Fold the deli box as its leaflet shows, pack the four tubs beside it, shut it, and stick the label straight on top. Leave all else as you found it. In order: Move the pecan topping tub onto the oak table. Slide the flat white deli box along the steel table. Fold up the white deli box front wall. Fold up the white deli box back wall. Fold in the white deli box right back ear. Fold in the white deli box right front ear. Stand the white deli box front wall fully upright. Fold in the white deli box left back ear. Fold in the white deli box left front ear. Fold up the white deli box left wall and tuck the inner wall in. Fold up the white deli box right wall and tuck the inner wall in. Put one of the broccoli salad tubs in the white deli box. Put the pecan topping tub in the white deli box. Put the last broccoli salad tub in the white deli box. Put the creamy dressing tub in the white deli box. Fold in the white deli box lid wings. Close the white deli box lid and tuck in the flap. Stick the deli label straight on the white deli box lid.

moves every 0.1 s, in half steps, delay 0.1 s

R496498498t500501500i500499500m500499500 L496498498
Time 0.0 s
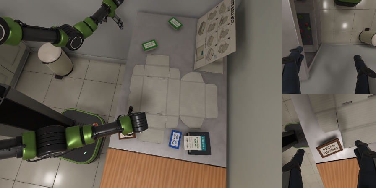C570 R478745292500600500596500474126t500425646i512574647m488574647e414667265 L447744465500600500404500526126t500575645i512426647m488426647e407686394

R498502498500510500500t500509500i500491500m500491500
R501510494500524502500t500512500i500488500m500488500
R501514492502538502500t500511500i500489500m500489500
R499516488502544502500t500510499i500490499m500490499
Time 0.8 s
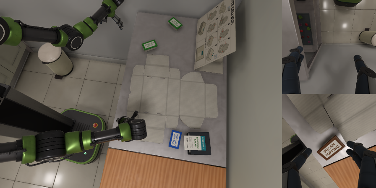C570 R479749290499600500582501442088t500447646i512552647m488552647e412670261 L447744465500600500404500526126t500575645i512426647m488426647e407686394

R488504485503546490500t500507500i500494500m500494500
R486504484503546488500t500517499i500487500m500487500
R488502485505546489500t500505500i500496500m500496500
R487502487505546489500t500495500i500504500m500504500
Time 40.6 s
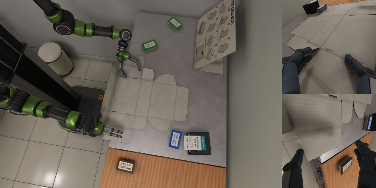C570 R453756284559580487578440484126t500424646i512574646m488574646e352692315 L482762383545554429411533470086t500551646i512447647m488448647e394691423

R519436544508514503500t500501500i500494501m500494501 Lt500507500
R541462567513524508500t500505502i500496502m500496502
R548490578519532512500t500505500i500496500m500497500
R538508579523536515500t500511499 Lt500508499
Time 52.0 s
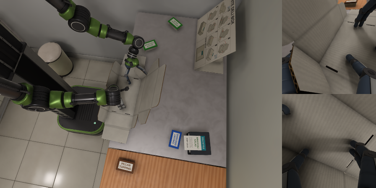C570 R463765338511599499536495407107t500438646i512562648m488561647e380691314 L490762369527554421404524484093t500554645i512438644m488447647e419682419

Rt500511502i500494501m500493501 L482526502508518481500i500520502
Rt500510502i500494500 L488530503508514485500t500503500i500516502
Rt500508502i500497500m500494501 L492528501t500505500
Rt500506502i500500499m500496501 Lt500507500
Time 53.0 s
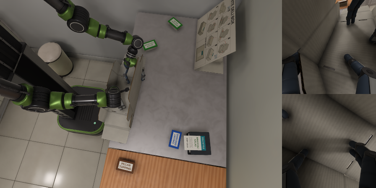C570 R463766338510599502536498407107t500436644i512560647m488561645e381690314 L487762369524552418406532493083t500549646i512450647m488447647e418682419

R496516498t500501501i500502500m500501501 Li500505501
R496498498t500498501i500505500m500504501 Lt500516498i500505501
R496482496t500496501i500507500m500506501 Lt500517498i500504501
R497468490498494498500t500506501i500496500m500493501 Lt500517497
R501462474493488491500t500513500i500489499m500487500 Lt500517497i500503500
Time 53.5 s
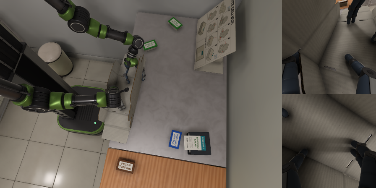C570 R462765337510599502537498407114t500434645i512565647m488565646e380691314 L488762369523552418405531494085t500551646i512450647m488447647e418683419

R501468456486478484500t500512500i500489500m500488500 Lt500517497i500503500
R501478440480472480500t500511500i500489500m500489500 Lt500517497i500502500
R500482430476468477500t500511500i500488500m500490500
R500482424476466477500t500505500i500496500m500496500 Lt500518497i500501500
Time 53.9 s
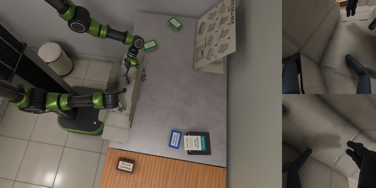C570 R463759330519598496547487413086t500448646i512552647m488550647e376691313 L488762369523553418405532494086t500552646i512449647m488447647e418682419

R500482424474464477500i500498500m500498500 Li500501500
R502482424474464477500t500501500i500499500m500499500 Lt500519497i500501500
R502482426474464479500t500507500i500494500m500494500 Li500501500
R502480426474462479500t500503500i500497500m500497500 Lt500520497i500501500
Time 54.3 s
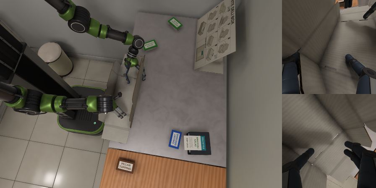C570 R464756316534593488561469427077t500453646i512547647m488546647e370692312 L488762369523553418405531494087t500552646i512448647m488447647e419682419

R502480428474462481500t500503500i500497500m500497500 Li500501500
R504480430474462483500t500499500 Lt500520496i500501500
R507484432475462485500 Lt500520496i500501500
R517488439479462490500i500499500 Lt500521496i500501500
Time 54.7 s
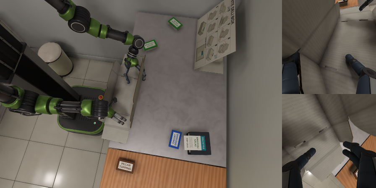C570 R465752303548586484571451450070t500456646i512544647m488543647e365693312 L488762369523553418405532494088t500552646i512447647m488447647e419682419

R530496445485464494500 Li500501500
R549516459493472507500
R559534472502486518500
R534536504508502521500 Lt500522495
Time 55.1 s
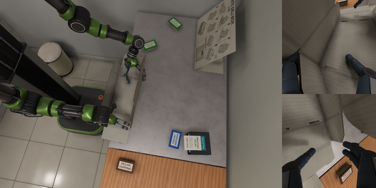C570 R470753295551585488578448465070t500456646i512543647m488543647e368692311 L488762369523553418405532494088t500552646i512447646m488447647e419682419

R496528532510516517500
R462516556511526509500 Lt500522495
R448506567511534505500
R454500569512540501500
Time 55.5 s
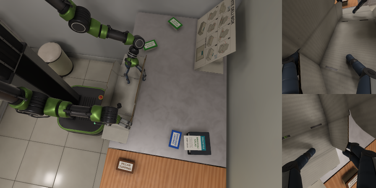C570 R470758300542590489579458456071t500456646i512544647m488543647e376691310 L489762369523553418405531494089t500554645i512447646m488447647e419682419

R466498569514544500500i500498500
R481498566516544500500
R491496567518544500500i500497500 Lt500522495
R496496570518540502500
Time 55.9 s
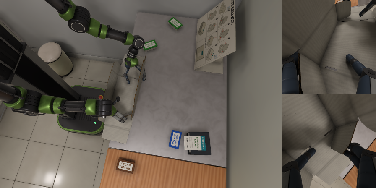C570 R464758312538591486563463432071t500456646i512545647m488543647e368692312 L489762369523553418405532494089t500553645i512447646m488447647e419682419

R504494573516534502500i500496500
R515496580 Lt500523495
R527498583502504500500i500496500
R538502573494486497500i500496500
